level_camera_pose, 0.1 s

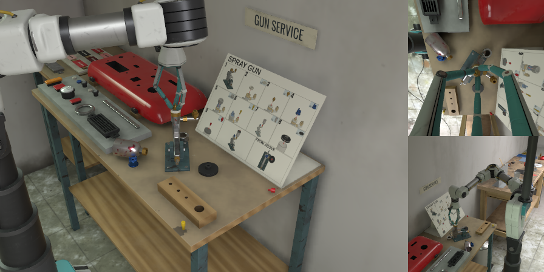R -94 644 1183, 1 100 0, 99 -1 13, 15, tips 0 -10 200, 17 3 203, -9 11 202. Base. Camera 814, 0 54 84, 100 0 0
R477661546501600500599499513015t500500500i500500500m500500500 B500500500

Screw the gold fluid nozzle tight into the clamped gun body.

R477662546500600500599500512044t500490496i517506499m485507500
